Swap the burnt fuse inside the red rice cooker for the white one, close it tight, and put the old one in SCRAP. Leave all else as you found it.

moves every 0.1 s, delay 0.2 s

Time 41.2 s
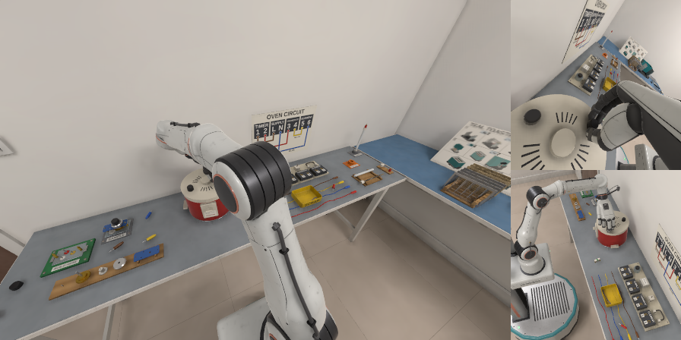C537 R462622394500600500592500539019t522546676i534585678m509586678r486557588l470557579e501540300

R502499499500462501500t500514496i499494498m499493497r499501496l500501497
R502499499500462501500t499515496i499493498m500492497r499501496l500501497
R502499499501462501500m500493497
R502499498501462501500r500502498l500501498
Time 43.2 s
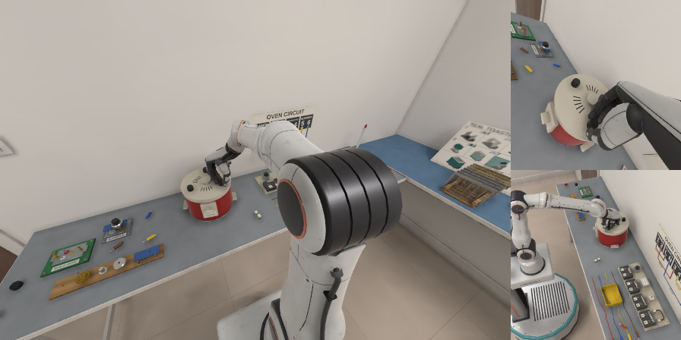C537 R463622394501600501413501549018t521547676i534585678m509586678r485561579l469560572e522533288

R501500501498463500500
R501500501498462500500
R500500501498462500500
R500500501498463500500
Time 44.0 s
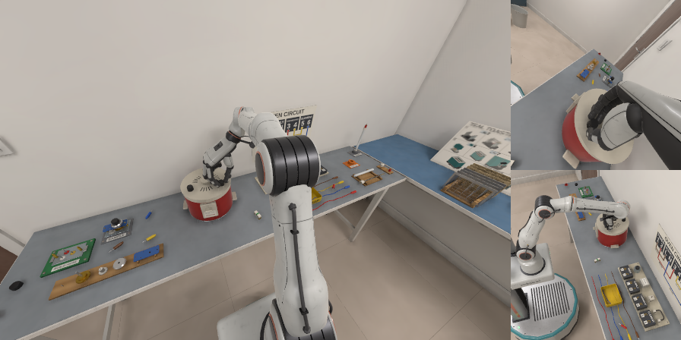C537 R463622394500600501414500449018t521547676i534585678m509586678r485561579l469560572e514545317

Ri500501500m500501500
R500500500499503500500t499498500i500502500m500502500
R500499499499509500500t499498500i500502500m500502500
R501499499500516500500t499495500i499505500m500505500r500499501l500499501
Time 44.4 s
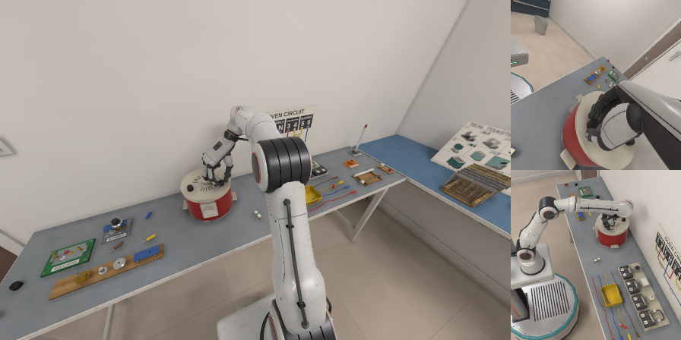C537 R463622394500600500418500443021t522545677i534587678m509587678r485561579l469560572e514546318

R501499498501525500500t500495500i499505500m500505500r500498506l501498505
R502499498501533500500i500504500r500498505l500498504
R501498498501537500500t501499500r500498509l501498507
R501498498501538500500
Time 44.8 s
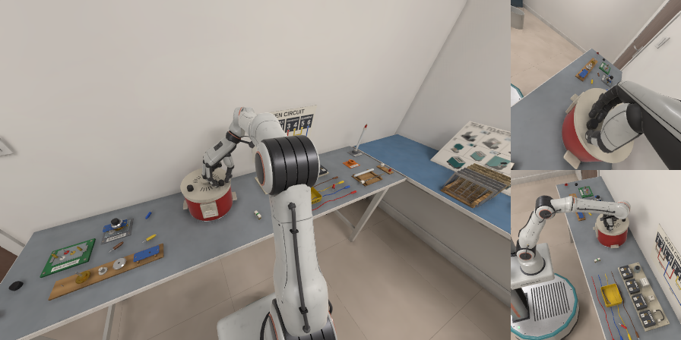C537 R462623394501600499407500464030t520540677i533592678m509592678r486560582l469558574e516542313

R501499498502538500500r500499507l500500504
R501499498502538500500r500500503l501500502
R500498498502535500500r500500503l501500502
R500498499502534500500l501500502
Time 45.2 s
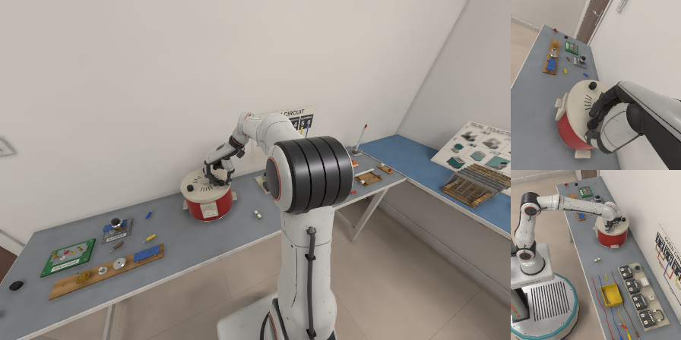C537 R463623394501600498402501519033t521539677i534593678m509593678r486557591l469556581e520535296

R500499499502531500500l500500502
R501499498502527499500l500499502
R500499498502524499500
R500499499501522499500
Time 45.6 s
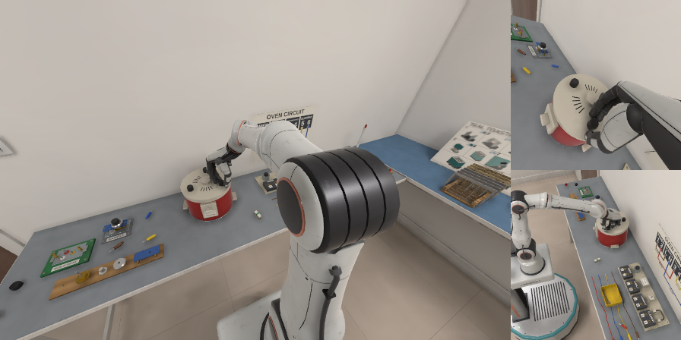C537 R463623394500600499427501568033t521539677i534593678m509593678r486557594l469556584e523532281

R500499500501521499500l501500500
R500499500501521499500
R500498499501521499500
R500499499501521499500
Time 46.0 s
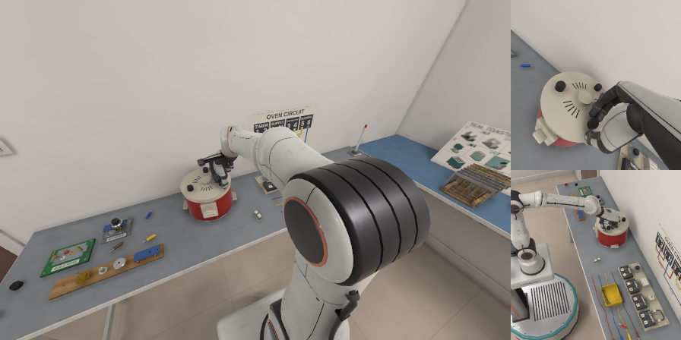C537 R462623394500600499453501588033t521539677i534593678m509593678r486557594l470556584e524531276

R500499499501523499500
R500500500501526499500
R500499500500531498500
R500499500500534498500
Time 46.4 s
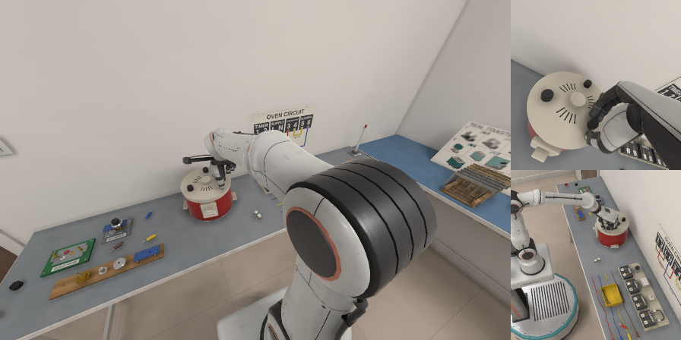C537 R462622394499600500485500599033t521539677i534593678m509593678r486557594l470556584e523531276

R500498501501536498500
R500499501501537499500
R500500500500537499500
R500500500500537498500
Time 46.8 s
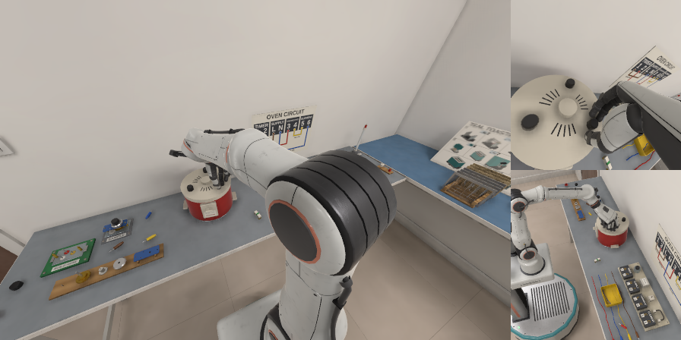C537 R462622394499600500530500595033t521539677i534593678m509593678r486557594l470556584e519532281

R500500500499538498500
R500500500499537499500t500503500i500498500m500497500
R500500500499530499500t500505500i500496500m500495500
R500500500499522499500t500505500i500496500m500495500
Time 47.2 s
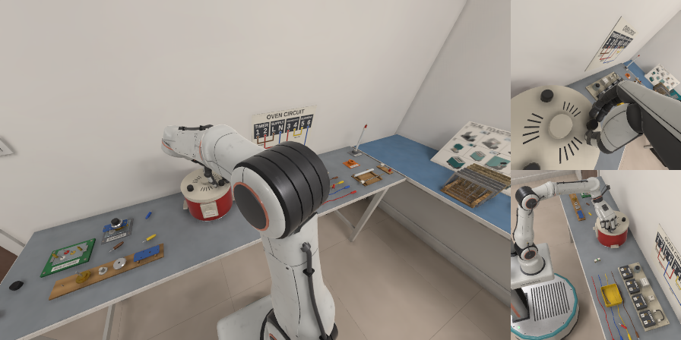C537 R462622394499600501580500560033t521539677i534593678m509593678r486557594l470556584e505537296

R501500500499513499500t500505500i500495500m500495500
Rt500504500i500496500m500495500
R501499499t500504500i500495500m500494500
R501499499500500500500t500499500i500495500m500500499
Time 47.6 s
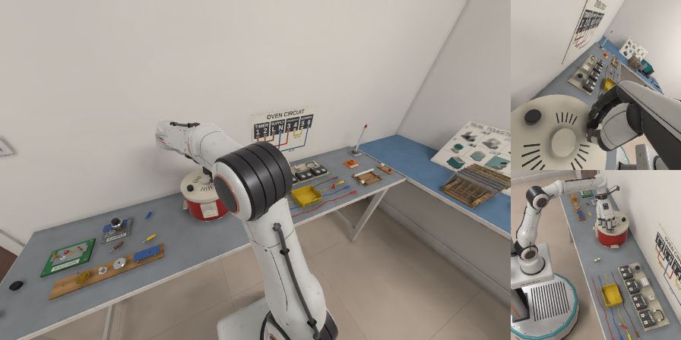C537 R462622394500600500594500535022t522545677i534589678m509588678r486557594l470556584e500541301

Rt500503499i499499500m500497499
Rt501510497i499497498m500494497r500500498l500500498
Rt501514496i499496498m500492497r500500496l501500496
Rr500500496
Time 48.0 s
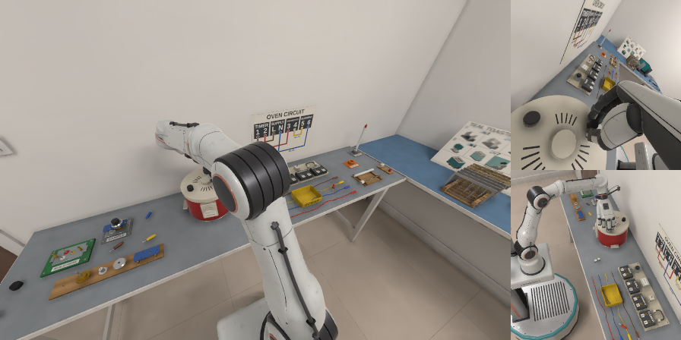C537 R462622394500600500594500534020t521545677i534586678m509586679r486557594l470556584e500541302

R501499499r500500496l501501496
R501499499500493500500t501511497i499495499r500500496l501501496
R501499499500484500500r500501496
R502498499500474501500t500512497r500501496l500501497
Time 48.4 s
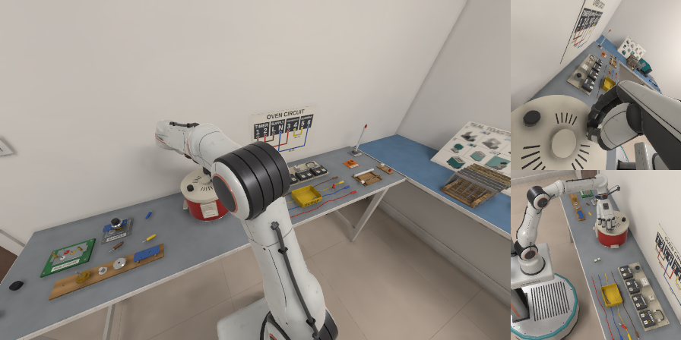C537 R462622394500600500594500535018t522547676i534586678m509586678r486557589l470556579e500541302

R502499499500467501500t500514496i499494498m500492497r500501496l500501497
R502499499500464501500t500516496i499493498r500501496l500501497
R502499498500462501500t500517495m499492497r500501496l500501497
R502499498500462501500
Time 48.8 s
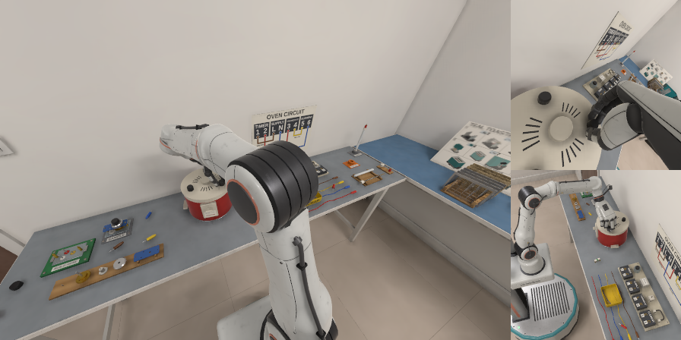C537 R462622394500600499572500570017t522547676i534585678m509585678r486558584l470558575e507536294

R502499499501462501500r499502498l500501499
R503500499501463501500
R503500499500463502500
R502500499500468502500
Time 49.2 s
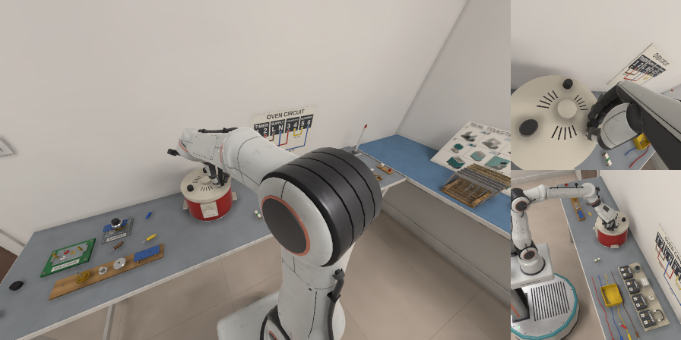C537 R462622394501600499515500599017t522547676i534585678m508585678r486560580l469559573e520532280

R502500499500472501500
R502500499500476501500
R502500499500478501500
R502500500500478502500
